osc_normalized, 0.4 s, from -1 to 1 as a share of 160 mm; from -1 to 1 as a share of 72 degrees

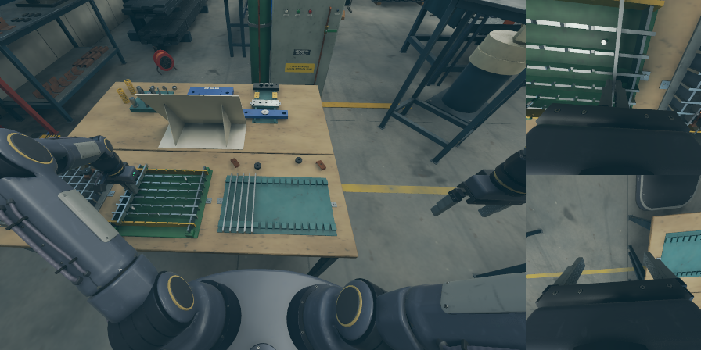R 294 -488 259, 0 0 -100, 0 100 0, 110. L 451 508 65, 0 0 -100, 0 100 0, 5. Base. Camera 46 2 723, 60 2 -80, 3 -100 0

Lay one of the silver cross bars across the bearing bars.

[0.000, 0.000, 0.000, 0.000, 0.000, 0.000, -1.00, -0.002, 0.002, -0.103, 0.000, 0.000, 0.000, 1.00, 0.000, 0.000, 0.000]
